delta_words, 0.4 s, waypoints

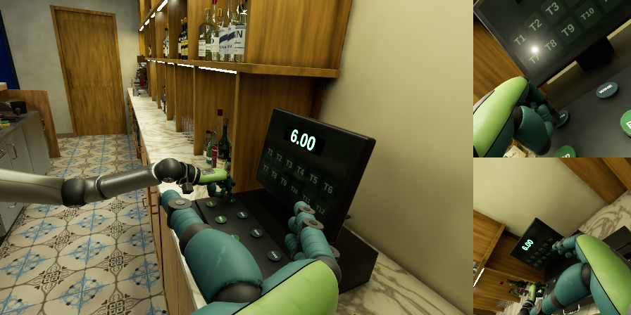R 12 115 173, -21 3 98, 96 21 21, 96, tips 15 -12 123, 21 106 124, 4 106 125, -13 107 122, -28 104 102. L 2 415 711, 48 85 21, -78 52 -34, 0, tips 21 -44 80, 17 -48 125, 6 -44 75, -10 -40 66, -22 -39 60. Camera 1476, 2 36 93, 100 -6 0

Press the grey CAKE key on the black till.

R right 0 L right 27 up 34 near 55 cw 5t500500500i499500500m500500501r500500500l500500500
